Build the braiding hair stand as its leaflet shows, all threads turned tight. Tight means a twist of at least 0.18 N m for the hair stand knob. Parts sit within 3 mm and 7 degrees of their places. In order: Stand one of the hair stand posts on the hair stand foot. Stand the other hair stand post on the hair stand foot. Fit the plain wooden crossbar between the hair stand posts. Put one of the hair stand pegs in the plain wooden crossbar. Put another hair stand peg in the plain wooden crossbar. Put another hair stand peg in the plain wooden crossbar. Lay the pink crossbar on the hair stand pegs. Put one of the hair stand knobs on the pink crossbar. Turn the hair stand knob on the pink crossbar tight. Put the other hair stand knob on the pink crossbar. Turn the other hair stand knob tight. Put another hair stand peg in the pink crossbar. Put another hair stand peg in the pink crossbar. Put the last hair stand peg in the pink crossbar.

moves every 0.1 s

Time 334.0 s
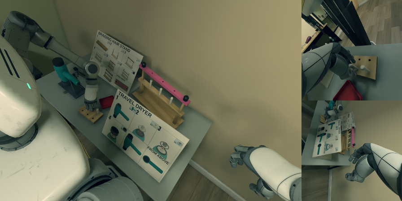C551 R573598275525596507469501595043t514521634i526580636m507580635r489544571e550588178 L432697390500600500493500600019t516467634i525432635m507432635r489457571e366598419

Li500504500m500504500
Lt500498500i500504500m500504500
Lt500497500i500505500m500504500
Li500505500m500504500
Lt500497500i500505500m500504500
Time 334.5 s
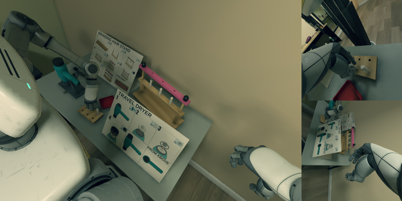C551 R573598275525596507469501595043t514521634i526580636m507580635r489544571e550588178 L432697390500600500493500600009t516464634i526439635m507438635r489457571e366598419

Lt500497500i500505500m500504500
Lt500499500i500505500m500502500
Lt500499500i500501500
Lt500494498i499501498m499502498r500500498
L499499500t501492497i499501498m499503498r500500497
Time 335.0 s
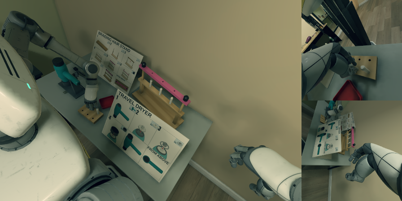C551 R573598275525596507469501595043t514521634i526580636m507580635r489544571e550588178 L432697390500600500493500600005t516462634i525442635m507440635r489456570e366598419

L499491500t501493498r500500497
L500481500t500494499i499503500m500504499r500500497
L500474499t500495499r500500497
L500470499500499499500t500495498r500500497
L502460499502497498500t500494498i500504499m500505498r500499497
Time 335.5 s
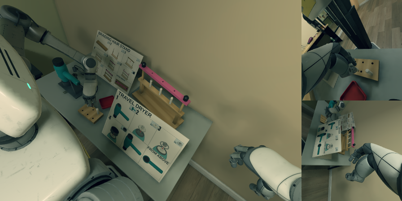C551 R573598275525596507469501595043t514521634i526580636m507580635r489544571e550588178 L433686390501600501492500600004t517462634i525443635m506440635r489456565e363593418

L504452499504496498500t500492498r500499497
L507447498505496497500t500491498m500506498r500499497
L510445497506496495500t500489497i499504498m500506497r500499497
L515445497507495494500t500490497
L519447498507494494500t500489497i499505498m499507497r500499498
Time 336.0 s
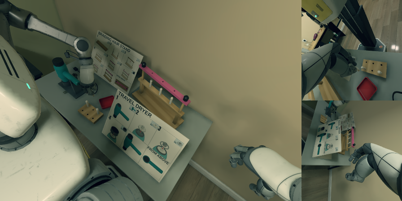C551 R572598275525596507469501595043t514521634i526580636m507580635r489544571e550588178 L439658389508599513483489598003t517461634i526444635m507440635r489455561e355578412

L523449498506494493500t500489497i499504499r500499499
L527451498504494493500t500490497e504482498
L532454497502494493500t500490497
L536456497500494494500t499490497m500508496
L539459498499494495500t499490497
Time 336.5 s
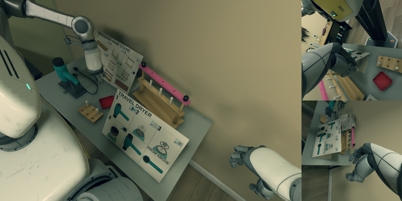C551 R573598275525596507469501595043t514521634i526580636m507580635r489544571e550588178 L455634389517597519471486595002t517460634i526444635m506440636r489454560e358571412

L542462498498494495500t499490497
L545467498497493495500t499490497
L547470497497493495500t499490497
L549473496497494495500t499490497
L550476496497494495500t499490497
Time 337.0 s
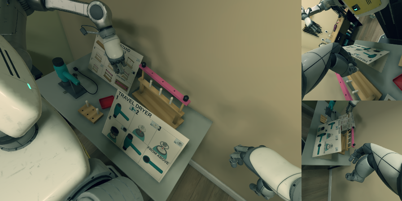C551 R573598275525596507469501595043t514521634i526580636m507580635r489544571e550588178 L480618388522596516460493591002t517460634i526444635m506440635r489454560e376568419

L552480497497494495500t499490497e545493508
L553484498498494495500t499490497e546493506
L554488497497494496500t499490497
L555491497496494498500t499490497
L556495498495494501500t499490497
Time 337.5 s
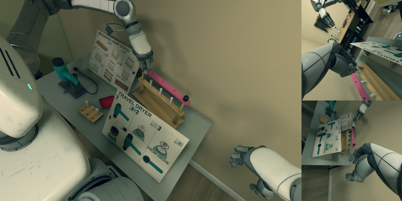C551 R573598275525596507469501595043t514521634i526580636m507580635r489544571e550588178 L508611388524596513450501587002t517460634i526444635m506440635r489454560e401566423

L557499498494494504500t498490497
L557504498494494507500t498490497
L556510498494494508500t498490497
L554517498494494508500t498490497
L549524498495495508500t498490497
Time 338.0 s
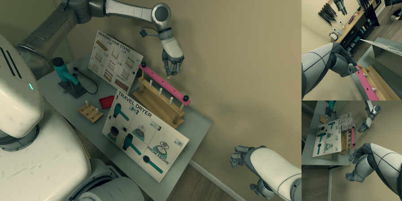C551 R573598275525596507469501595043t514521634i526580636m507580635r489544571e550588178 L537616387509600502441504581002t517460634i526444635m506440635r489454560e433568420

L540531499497495507500t498490497
L530535499498496505500t498490496
L516531500499497503500t498490496
L506523500t498490497
L500513501t498490497
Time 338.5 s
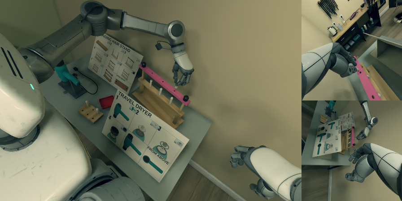C551 R573598275525596507469501595043t514521634i526580636m507580635r489544571e550588178 L549630387501600499437502578002t517461634i526444635m506440635r489454560e450577415

L498505501t497494498i499501499m500506497
Lt497493498
L499500500t497493498
Lt497493498
Lt497493498
Lt497493498
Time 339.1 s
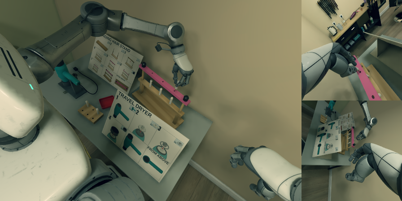C551 R573598275525596507469501595043t514521634i526580636m507580635r489544571e550588178 L549631387501600499437502578003t517461634i525443635m506440635r489454560e450578415

Lt497493498
L497499500t497493498
Lt497493498
L497499501t497492498i500502500
Lt497492498
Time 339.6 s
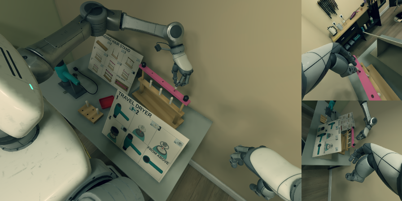C551 R573598275525596507469501595043t514521634i526580636m507580635r489544571e550588178 L548631387502600499437502578003t517461634i526443635m506440635r489454560e449578415

L498499500t497493498
Lt497493497
L498500500t497492497
L498503501t497492497
L497504502t497492498
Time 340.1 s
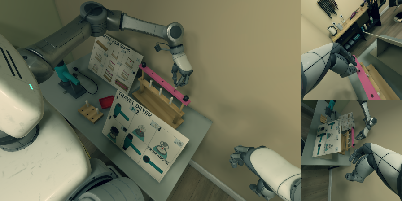C551 R573598275525596507469501595043t514521634i526580636m507580635r489544571e550588178 L548632387502600499437502578003t517461634i526444635m506440635r489454560e449578415

L497504502t497493498
L497502501t497493498
L498501500t497492498
L498501499t497492498m500505498
L498502499t497492497
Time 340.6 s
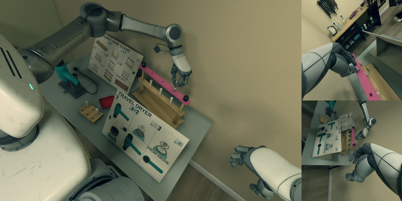C551 R573598275525596507469501595043t514521634i526580636m507580635r489544571e550588178 L548633388502600499437502578003t517461634i526444635m507440636r489454560e449579416

L498502500t497492497
L499502500t497493497m500506497
L499502500t497493497
Lt497493497
L498500500t497492498
Lt497492498
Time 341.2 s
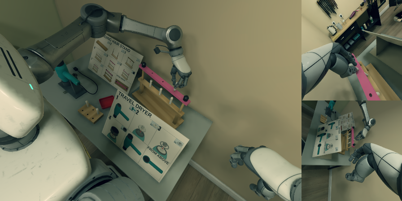C551 R573598275525596507469501595043t514521634i526580636m507580635r489544571e550588178 L548635388502600499437502578003t517462634i526444635m507440635r489454560e449580416

Lt497492498
Lt497492498
Lt497492498
L499500500500499501500t497492498
L499502500499499502500t497492498
L499504500499500502500t497492497
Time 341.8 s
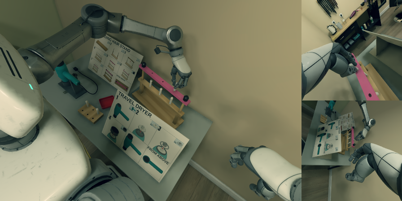C551 R573598275525596507469501595043t514521634i526580636m507580635r489544571e550588178 L548636388500600498437501577003t517461634i526444635m507440635r489454560e449580416

L499505500t497492497
L499503500t497492497
Lt497492498
L498500500t497492498
Lt497492498
Lt497492497
Lt497492497
Lt497492497
Lt498496499i500501500m500503499
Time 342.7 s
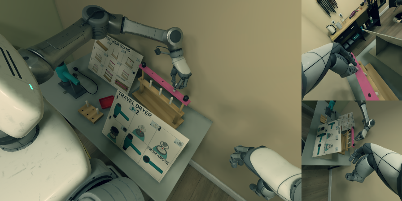C551 R573598275525596507469501595043t514521634i526580636m507580635r489544571e550588178 L548637388499600498437501578003t517461634i526444635m507440635r489454560e450582415

Lt500500501i500499500m500500501
Lt500501500m500499500
Li500499500
Lt500501499i500499500m500499499
Lt500501500i500499500m500499500
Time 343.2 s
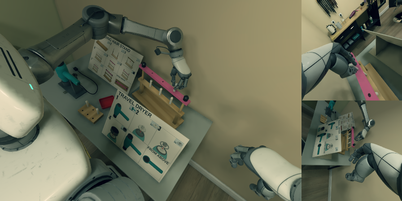C551 R573598275525596507469501595043t514521634i526580636m507580635r489544571e550588178 L548637388499600498437501578007t516463634i526442636m507438635r489454560e450582415

Lt499505500i500494500m500494500
Lt499508500i500488500m500490500r500502505
Lt498510500i500486500m500489500r500501506
Lt499506500r500500507
Lt500502500r500501506
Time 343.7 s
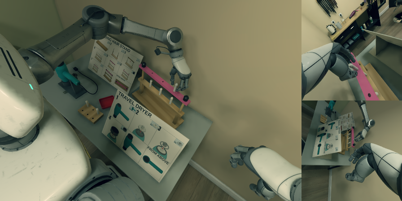C551 R573598275525596507469501595043t514521634i526580636m507580635r489544571e550588178 L548637388499600498437501578030t515473634i526427636m507426636r489455567e450582415

hold
L499494500r500501503
L499484500
L496475500r500500501
L491470498500502499500
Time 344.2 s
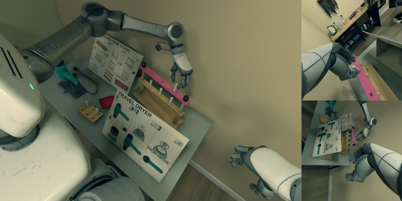C551 R573598275525596507469501595043t514521634i526580636m507580635r489544571e550588178 L548630388499600498437501578030t515473634i526427636m507426636r489456571e450579415

L479472494501504497500
L463476490503506493500
L450484488505508491500
L443491487506509489500
L441498486506510489500
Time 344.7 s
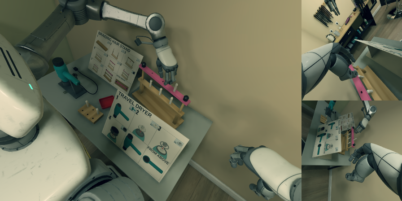C551 R573598275525596507468501595043t514521634i526580636m507580635r489544571e550588178 L527622382515599506448502585030t515473634i526427636m507426636r489456571e430571421

L442503486507511489500
L443507487507512492500
L443509489506512496500
L444511490504512500500
L444514491503512502500
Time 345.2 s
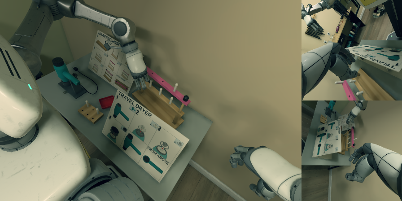C551 R573598275525596507468501595043t514521634i526580636m507580635r489544571e550588178 L499626375527595513466496594030t515473634i526427636m507426636r489456571e404571425

L445516492503513504500
L446518494503513505500
L447521496503513506500e471503497
L448523497504513506500
L449526499504513505500
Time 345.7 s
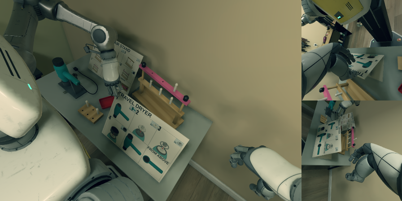C551 R573598275525596507469501595043t514521634i526580636m507580635r489544571e550588178 L472636372523596514489488599030t515473634i526427636m507426636r489456571e386573423

L451529501504512505500
L454532503503512506500
L457536506502512508500
L461540509499511510500
L466543512497511512500
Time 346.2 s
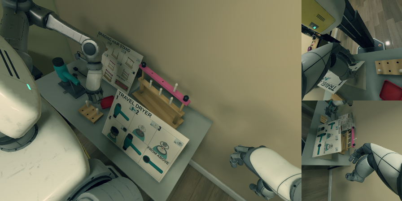C551 R573598275525596507469501595043t514521634i526580636m507580635r489544571e550588178 L451654374514598512511486598030t515473634i526427636m507426636r489456571e374579421

L473546515495511512500
L479549517494510510500e512525505
L486550516494509508500
L491547514495508506500
L495540510497506504500
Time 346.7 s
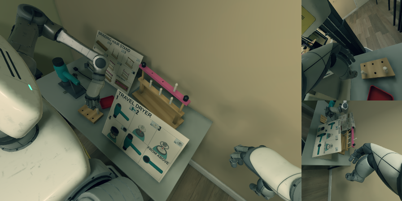C551 R573598276525596507469501595043t514521634i526580636m507580635r489544571e550588178 L442679382501600500528500596030t515473634i526427636m507426636r489456571e378592423

L498529505499504502500
L499517501
L499508500501501500500
hold
hold
hold
